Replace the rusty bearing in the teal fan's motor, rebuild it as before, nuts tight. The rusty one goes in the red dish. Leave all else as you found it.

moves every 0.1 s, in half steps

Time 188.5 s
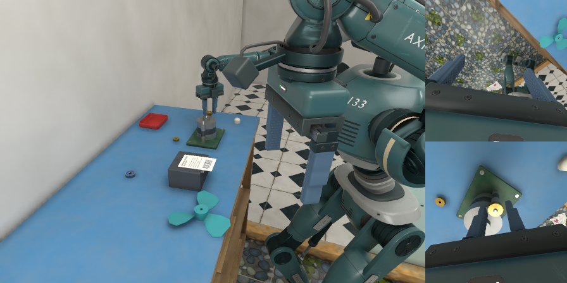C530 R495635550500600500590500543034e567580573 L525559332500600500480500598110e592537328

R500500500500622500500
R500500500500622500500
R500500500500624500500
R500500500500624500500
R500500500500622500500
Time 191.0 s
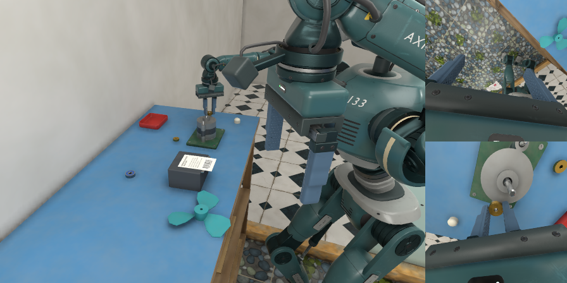C530 R495635550499600500410499457024e567581573 L525559332500600500480500598110e592536327

R502500499500374500500
R502500499500374500500e501500502
R503500500500376500500
R503500500500376500500e501500502
R503500500500374500500e501500502
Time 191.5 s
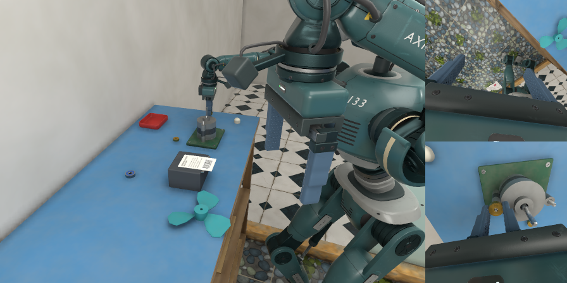C530 R494635550500600500500500400024e567581573 L525559332500600500480500598110e592536327

R503500500500374500500
R503500500500376500500e501500502
R503500500500376500500e501500502
R503500500500376500500e503500503
R503500500500376500500e503500503
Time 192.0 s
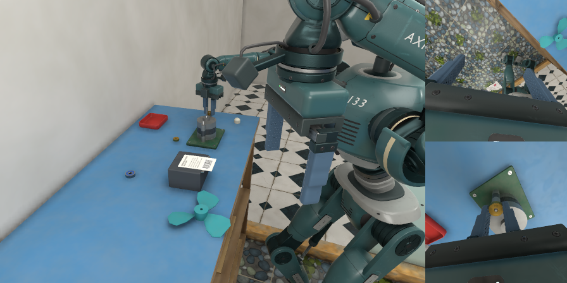C530 R495635550500600500590500456024e566581573 L525559332500600500480500598110e592536327

R501500502500374500500e503500503
R501500502500374500500e503500503
R501500502500376500500e503500503
R501500502500376500500e503500503
R501500502500376500500e503500503
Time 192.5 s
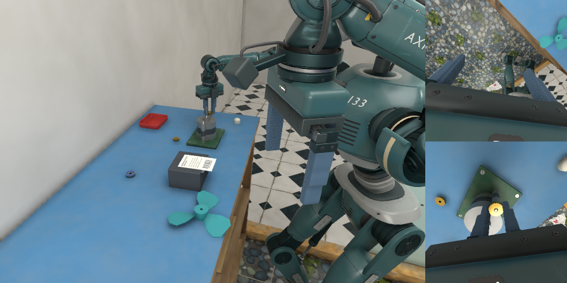C530 R495635550500600500578500562024e567581573 L525559332500600500480500598110e592536327

R501500502500376500500e503500503
R501500502500376500500e501500502
R501500502500386500500e501500502
R500500500500428500500e501500502
R500500500500472500500e501500502
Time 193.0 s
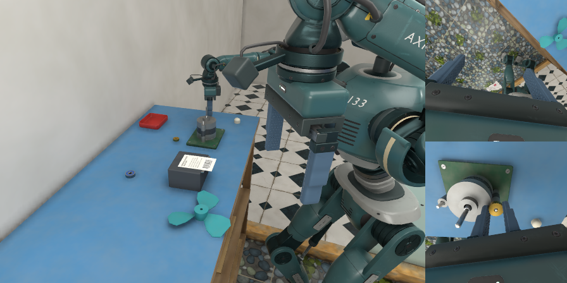C530 R495635550500600500495500600024e567581573 L525559332500600500480500598110e592536327

Re501500502
Re501500502
hold
hold
R500500500500548500511
R500500500500598500500
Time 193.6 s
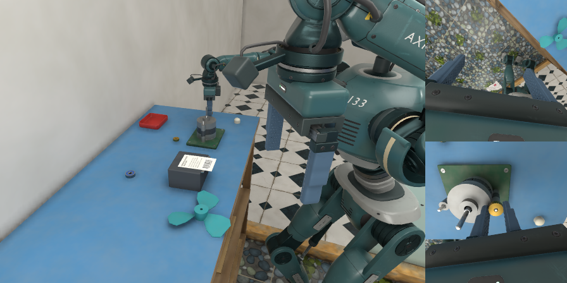C530 R495635550500600500513500599030e567581573 L525559332500600500480500598110e592536327

R500500500500622500500
R500500500500622500500
R500500500500622500500
R500500500498622501500
R500500500500624500500
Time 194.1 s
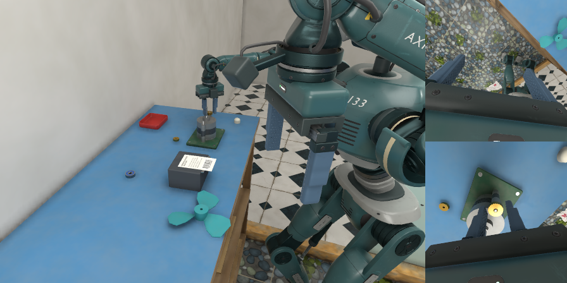C530 R495635550500600500595501532035e567581573 L525559332500600500480500598110e592536327

R500500500500624500500
R500500500500622500500
R500500500500622500500
R500500500500622500500
R500500500500622500500
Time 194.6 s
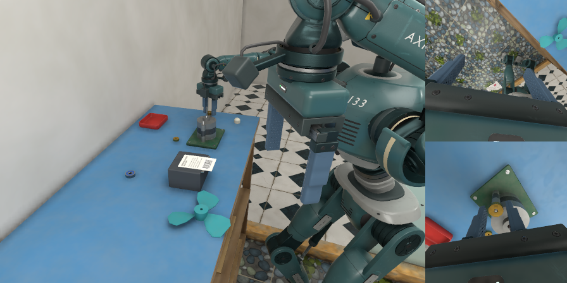C530 R495635550500600500571500429035e567582573 L525559332500600500480500598110e592536327

R500500500500622500500
R500500500500622500500
R500500500500622500500
R500500500500622500500
R500500500500624500500
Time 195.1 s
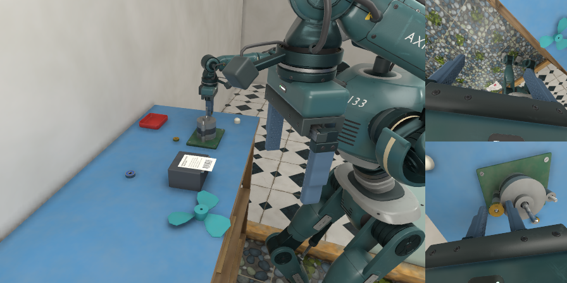C530 R495635550499600499468499405035e567582573 L525559332500600500480500598110e592536327

R500500500500624500500
R500500500500622500500
R500500500502622499500
R500500500500622500500
R500500500500622500500
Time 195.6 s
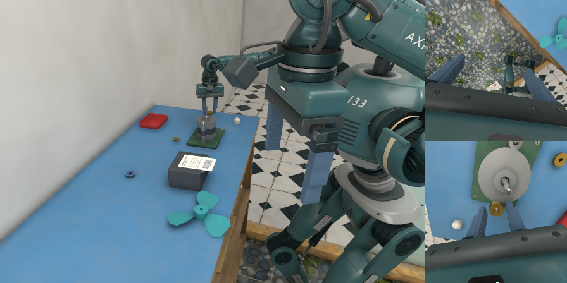C530 R495635550499600500401499487035e567582573 L525559332500600500480500598110e592536327

R500500500500622500500
R500500500500614500465
R500500500500576500500
R500500500500526500500
R502500499499460498500
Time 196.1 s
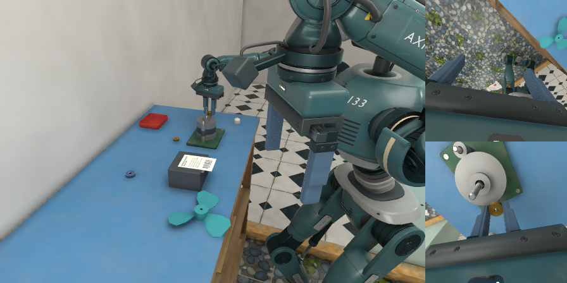C530 R495635550499600500412499548024e567582573 L525559332500600500480500598110e592536327

R502500499500406500500e500492500 Le500502500
R502500499500382500500
R502500499500368500500
R502500499500370500500
R503500500500376500500
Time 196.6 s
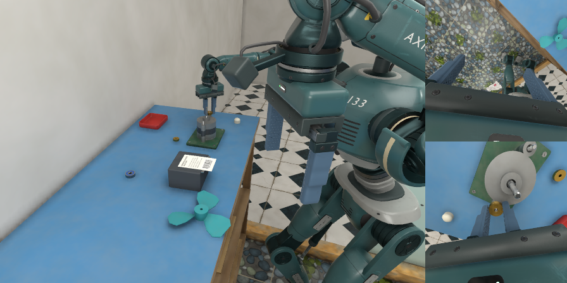C530 R495635550499600500416499446024e567581573 L525559332500600500480500598110e592537327

R503500500500378500500
R503500500500378500500
R503500500500378500500
R503500500500376500500
R503500500500376500500
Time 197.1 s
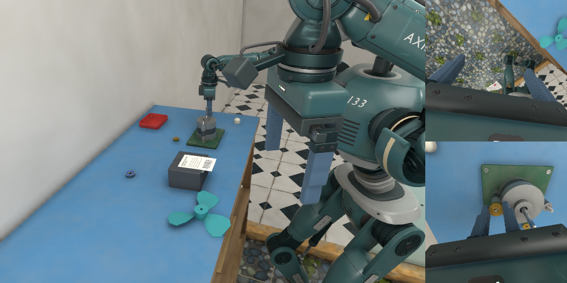C530 R495635550499600500500500400024e567581573 L525559332500600500480500598110e592537327

R503500500500376500500
R503500500500378500500
R503500500500378500500
R503500500501376502500
R501500502501376502500
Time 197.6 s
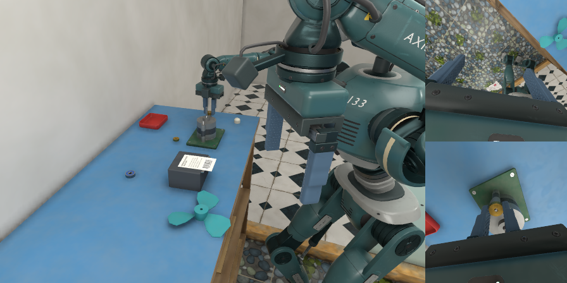C530 R495635550499600500590500457024e567582573 L525559332500600500480500598110e592537327

R501500502500378500500
R501500502500378500500
R501500502500376500500
R501500502500376500500
R501500502500378500500
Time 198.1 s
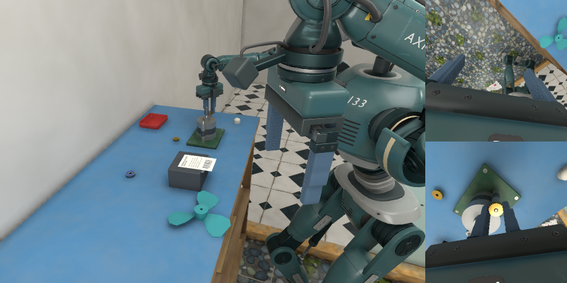C530 R495635550500600500571501571024e567582573 L525559332500600500480500598110e592537327

R501500502500378500500
R501500502500376500500
R501500502500384500500
R501500502500426500500
hold
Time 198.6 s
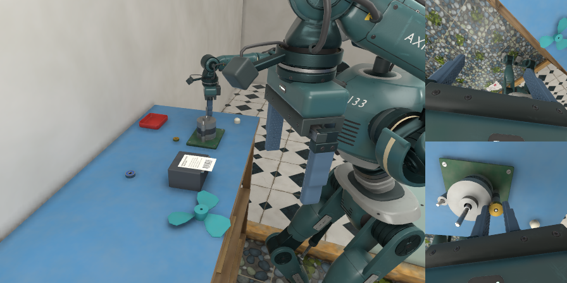C530 R495635550500600500491500600024e567582573 L525559332500600500480500598110e592537327

hold
hold
R500500500500550500511
R500500500500600500500
R500500500500622500500
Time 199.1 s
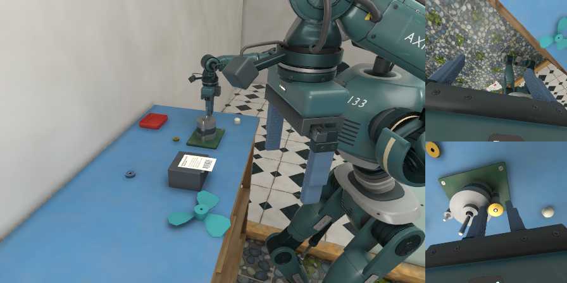C530 R495635550500600500535500594035e567582573 L525559332500600500480500598110e592537327

R500498500500622500500
R500498500500622500500
R500500500500622500500
R500500500500622500500
R500500500500622500500
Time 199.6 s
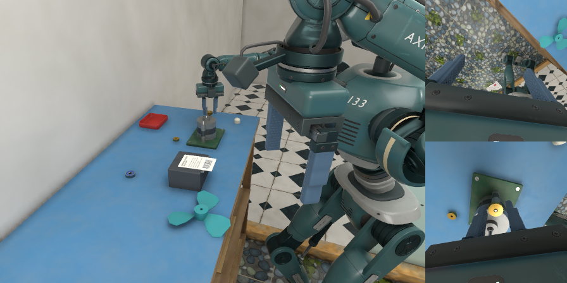C530 R495635550500600500599500511035e567582573 L525559332500600500480500598110e592537327

R500500500500622500500
R500500500500622500500
R500500500500624500500
R500500500500624500500
R500500500500622500500
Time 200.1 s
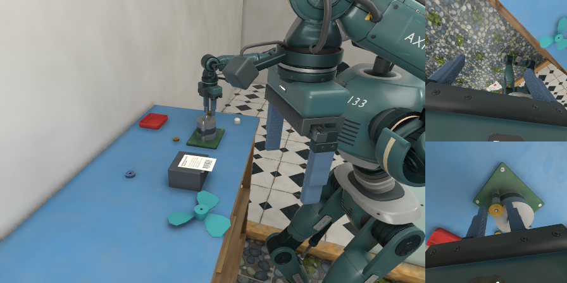C530 R495635550500600499553500415035e567582573 L525559332500600500480500598110e592537327

R500500500500622500500
R500500500500622500500
R500500500500622500500
R500500500502622499500
R500500500502622499500
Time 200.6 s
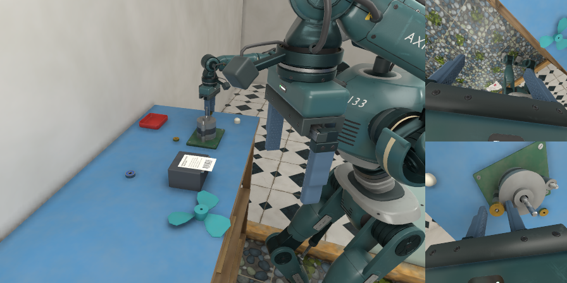C530 R495635550500600500448500415035e567583573 L525559332500600500480500598110e592537327

R499500498500622500500
R500500500500622500500
R500500500500624500500
R500500500500624500500
R500500500500622500500
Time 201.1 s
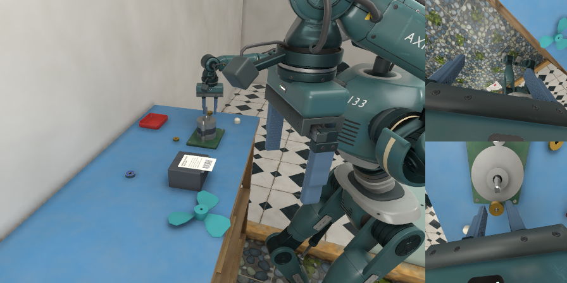C530 R495635550500600500400500499035e567583573 L525559332500600500480500598110e592537327

R500500500500614500465
R500500500500576500500
R500500500500526500500
R502500499500458500500
R502500499500406500500
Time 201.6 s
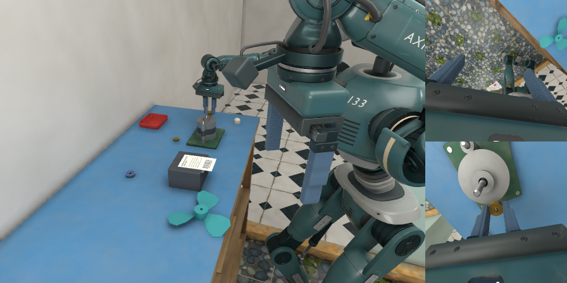C530 R495635550499600500409499541024e567583573 L525559332500600500480500598110e592537327

R502500499500382500500
R502500499500376500500e500492500 Le500500500
R502500499500374500500
R502500499500372500500
R502500499500374500500
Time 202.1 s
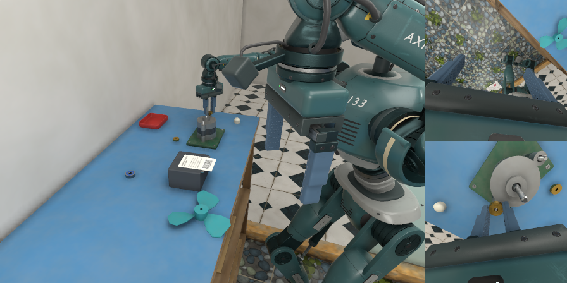C530 R495635550499600500422499437024e567582573 L525559332500600500480500598110e592537327

R503500500500376500500
R503500500500376500500
R503500500500376500500
R503500500500376500500
R503500500500374500500
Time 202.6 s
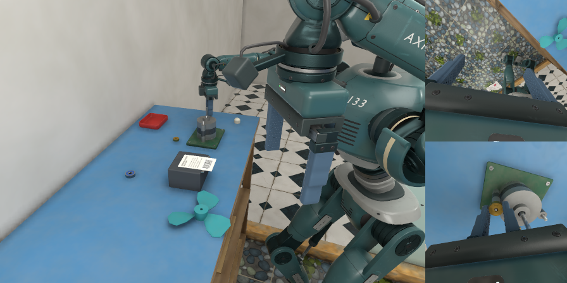C530 R495634550499600500533500405024e567582573 L525559332500600500480500598110e592537327

R503500500502374499500
R503500500502376499500
R503500500500376500500
R501500502500376500500
R501500502500376500500
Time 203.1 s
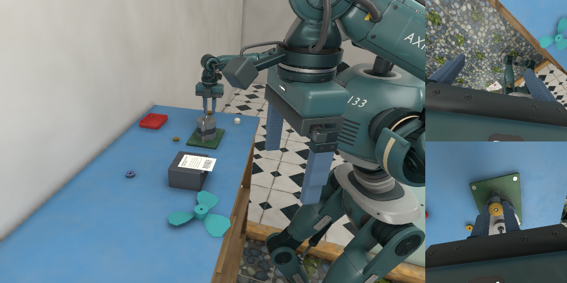C530 R495634550500600500599500489024e567582573 L525559332500600500480500598110e592537327

R501500502500376500500
R501500502500376500500
R501500502500376500500
R501500502500376500500
R501500502500378500500
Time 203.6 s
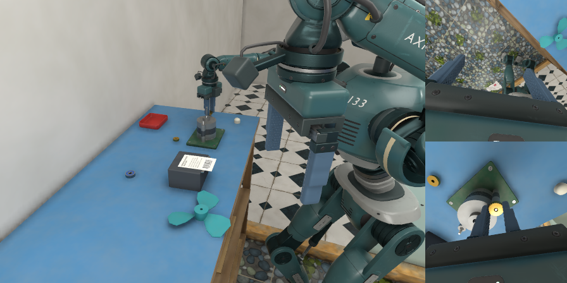C530 R495634550500600500562500578024e567583573 L525559332500600500480500598110e592537327

R501500502500378500500
R501500502500384500500
R500500500500426500500
R500500500500472500500
hold
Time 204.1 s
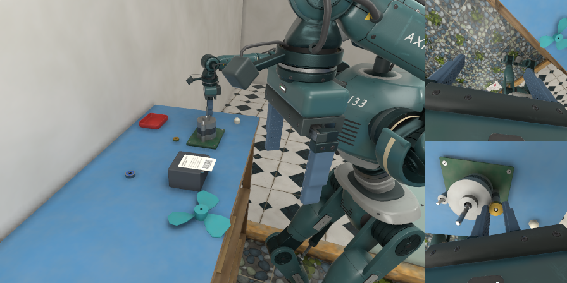C530 R495634550500600500490500599024e567583573 L525559332500600500480500598110e592537327

hold
R500500500500550500511
R500500500500600500500
R500500500500620500500
R500500500500622500500
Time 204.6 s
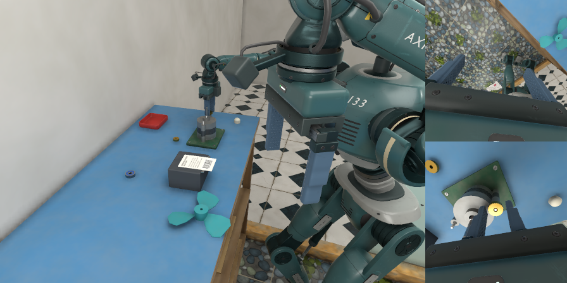C530 R495634550500600500545500589035e567583573 L525559332500600500480500598110e592537327

R500500500500622500500
R500500500500622500500
R500500500500622500500
R500500500500622500500
R500500500500622500500
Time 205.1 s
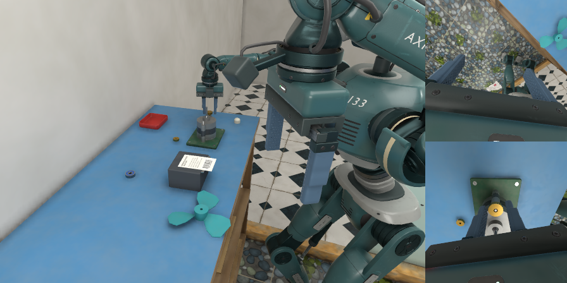C530 R495634550500600500599500489035e567583573 L525559332500600500480500598110e592537327

R500500500500624500500
R500500500500624500500
R500500500500622500500
R500500500500622500500
R500500500500622500500
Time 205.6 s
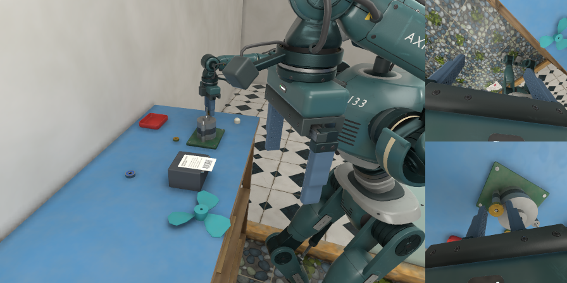C530 R495634550500600499533500406035e567583573 L525559332500600500480500598110e592537327

R500500500500622500500
R500500500500622500500
R500500500502622499500
R500500500502622499500
R500500500500622500500
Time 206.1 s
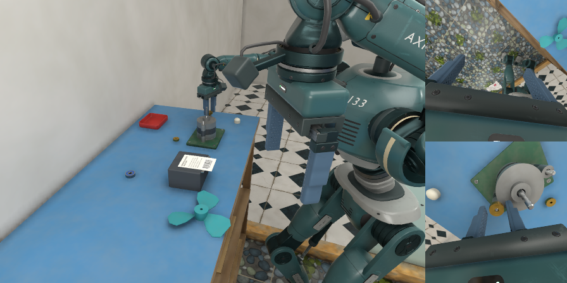C530 R495634550500600500430500428035e567583573 L525559332500600500480500598110e592537327

R500500500500624500500
R500500500500624500500
R500500500500622500500
R500500500500622500500
R500500500500614500465
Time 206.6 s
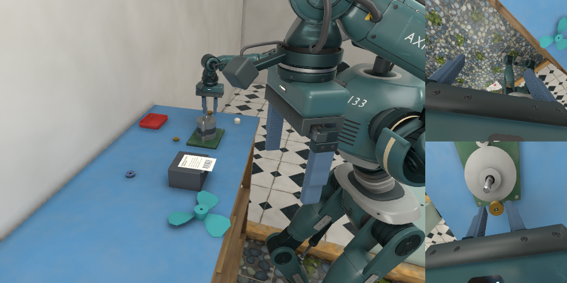C530 R495634550499600500402499521035e567583573 L525559332500600500480500598110e592537327

R500500500500576500500
R500500500500524500500
R502500499500458500500
R502500499500406500500
R502500499500382500500
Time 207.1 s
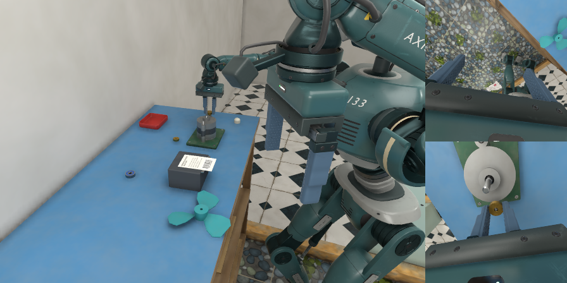C530 R495634550499600500401499511024e567583573 L525559332500600500480500598110e592537327

R502498499500376500500
R502498499500376500500
R502498499500376500500e498494501
R502498499500376500500
R502498499500376500500
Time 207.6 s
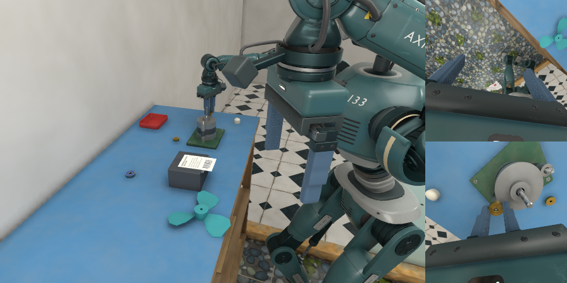C530 R494634550499600500447499415024e567583573 L525559332500600500480500598110e592536327

R503498500500374500500
R503496500500374500500
R503496500500376500500
R503496500500376500500
R503496500500376500500
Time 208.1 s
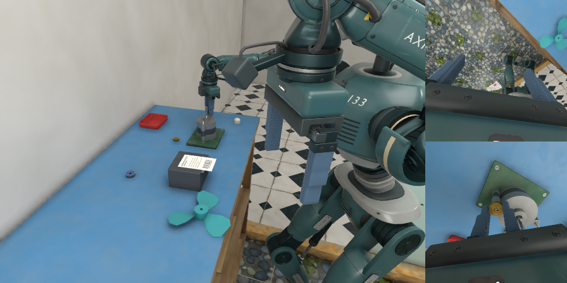C530 R495634550500600499553500415024e566583573 L525559332501600500480500598110e592536327

R504496502500376500500
R504494502500376500500
R503494503501376502500
R503494503501376502500
R503494503500376500500
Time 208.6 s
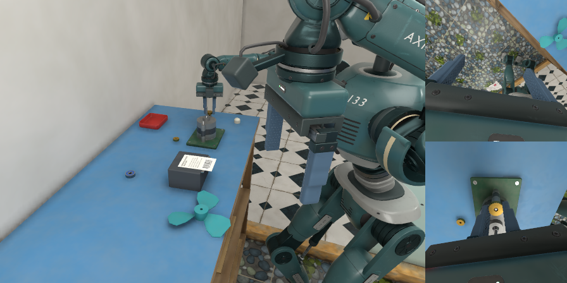C530 R495634550500600500599500511024e567583573 L525559332501600500480500598110e592536327

R501494502500376500500
R501496502500376500500
R501498502500376500500
R501498502500376500500
R500498500501378502500
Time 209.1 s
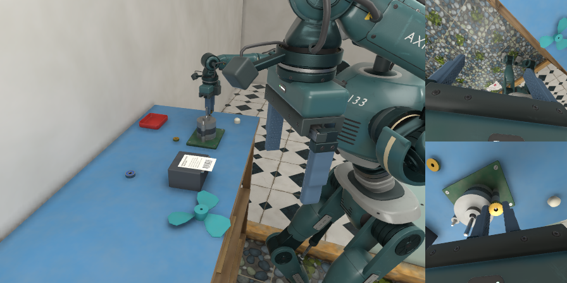C530 R495633550500600499533501594024e567583573 L525559332500600500480500598110e592536327

R500498500501386502500
R500500500500426500500
hold
hold
R500500500500500500500
hold
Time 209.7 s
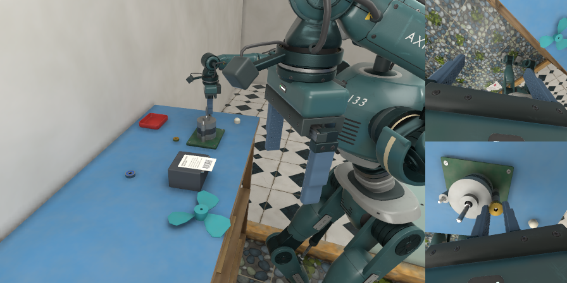C530 R495633550499600500490500599024e567583573 L525559332500600500480500598110e592536327

R500496500500500500507
R500482500
R501466502500502500500
R514460511500512500500
R531464526500526500500
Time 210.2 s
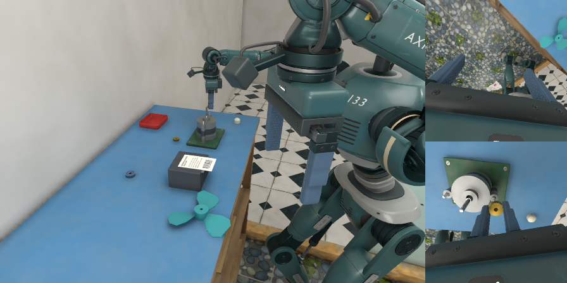C530 R497627552499600500496500600025e568582573 L525559332500600500480500598110e592536327

R558494546500544500500
R575532560500560500500
R572572557499572498500
R558600546499576498500
R537612529500572500500
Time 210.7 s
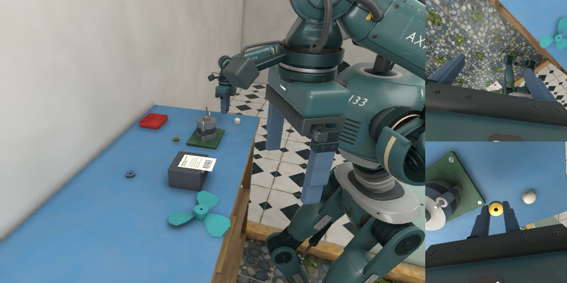C530 R512639564500600500546500589025e585568576 L525559332500600500480500598110e592536327

R521606516500564500500
R508582506500546500500
R501552502500528500500
R500522500501514502500
hold
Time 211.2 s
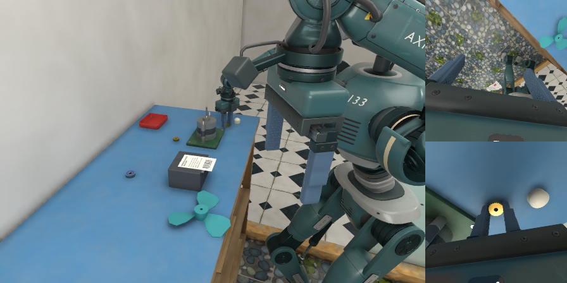C530 R515658566499600500576501565025e582570576 L525559332500600500480500598110e592536327

hold
R500500500
R500500500500500500511
hold
hold
hold
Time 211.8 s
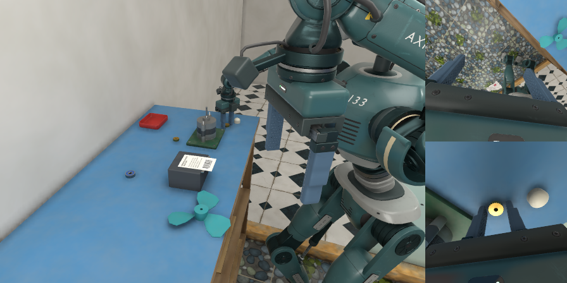C530 R515658566499600500576501565036e582570576 L525559332500600500480500598110e592536327

R500498500
R500486500
R499466498
R499434498e521494501
R497404497500502500500e526488500
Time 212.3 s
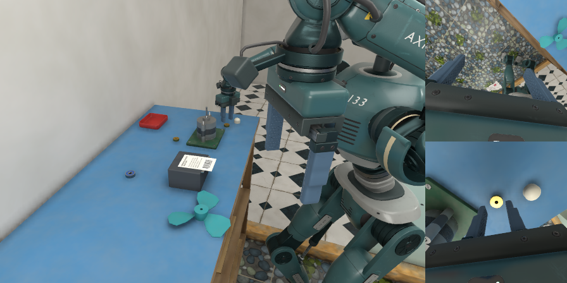C530 R515647566499600500576501565036e585569576 L525559332500600500480500598110e592536327

R492386494500518500500
R487380487500538497507
R479380474499548498500
R468388461500552500511
R450410442500554500500
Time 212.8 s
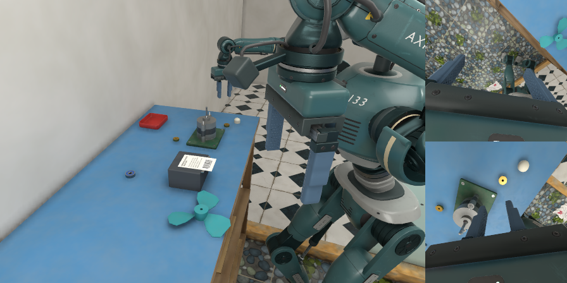C530 R510619561499600500592501538036e584569576 L525559332500600500480500598110e592536327

R435440424500554500500
R426482413500552500500
R428520414500552500500
R444556432500548500500
R465576457500542500500
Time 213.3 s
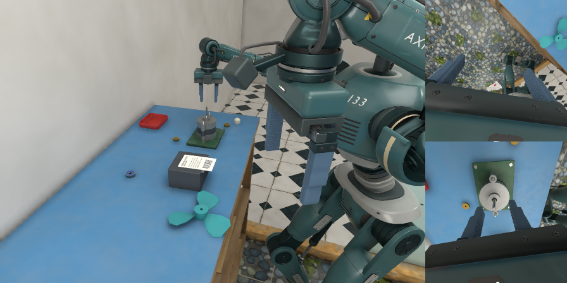C530 R494617541500600500600500492047e559588569 L525559332500600500480500598110e592536327

R484570480500532500500
R494548492498520501500
R499522498498510501500
R500508500
hold
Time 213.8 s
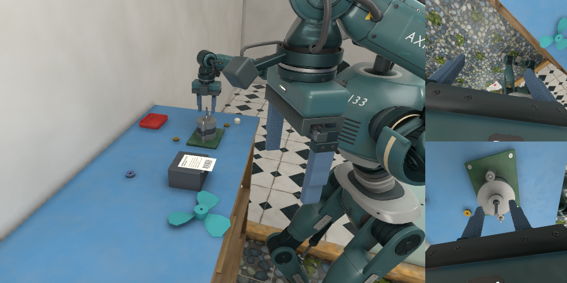C530 R492628538499600500597500475047e558591569 L525559332500600500480500598110e592536327

hold
R500514500
R502528499
R502536499
R502534499
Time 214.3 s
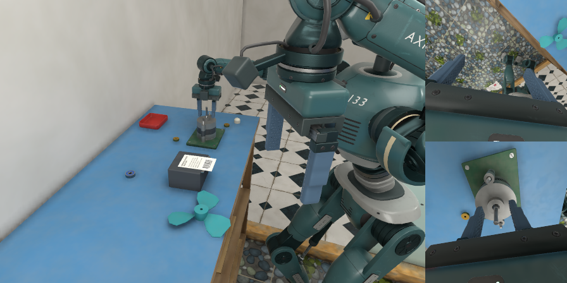C530 R492633538500600500597500475047e559591569 L525559332500600500480500598110e592536327

R500522500
hold
hold
R500500500500500500460
R500500500500500500460
R500500500500500500460
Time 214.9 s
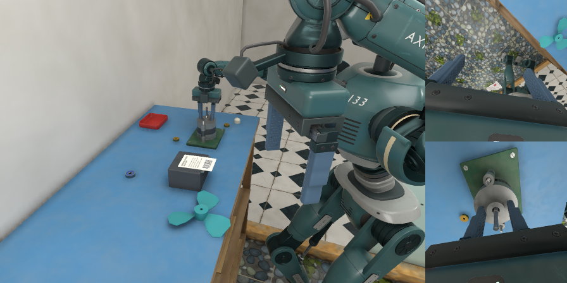C530 R492636538499600500597500475036e560592569 L525559332500600500480500598110e592536327

R500500500500500500464
hold
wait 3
R500486500500500500506
R500468500
R500450500
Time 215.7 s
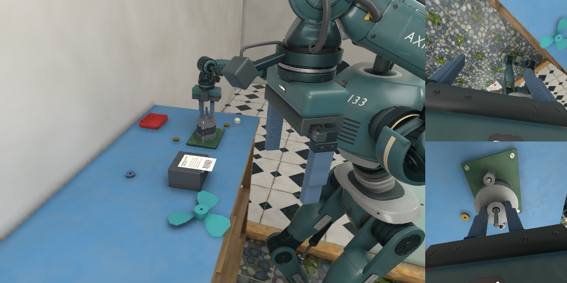C530 R492633538499600500597501475031e559591569 L525559332500600500480500598110e592536327

R502440499
R500436500
R500436500e481490492
R500434500e482482494
R500432503e482476494
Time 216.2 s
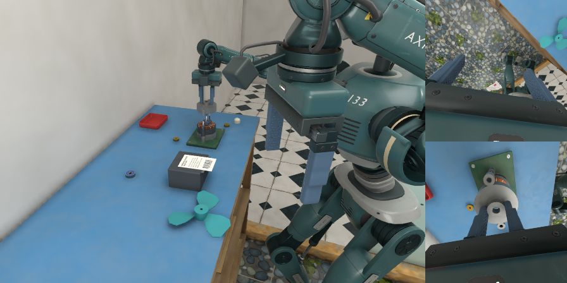C530 R492618538499600500597500475032e556589568 L525559332500600500480500598110e592536327

R499436511e487468497
R498440520e497458503
R498460545e510462510
R498490579e524480514
R495522605e531496516
